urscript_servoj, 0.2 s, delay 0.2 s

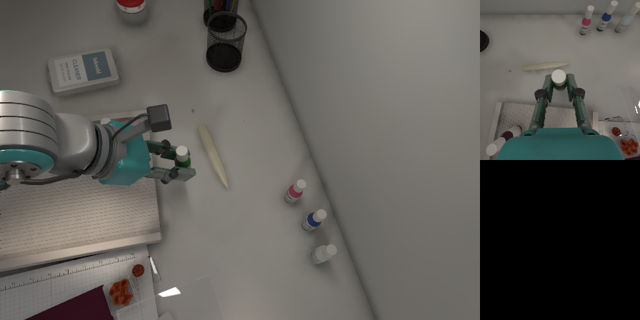R joints 0 -3 128 2 -79 -3, 829 13 99, 71 4 -70, 6 -100 0, 24. Camera 806 -200 571, 22 38 -90, 96 -26 13
servoj([-0.0082, -0.0585, 2.2349, 0.0354, -1.3861, -0.0442])
rq_move(192)

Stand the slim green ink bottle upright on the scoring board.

servoj([-0.0371, -0.2882, 2.4024, 0.0160, -1.3262, -0.0212])
rq_move(204)
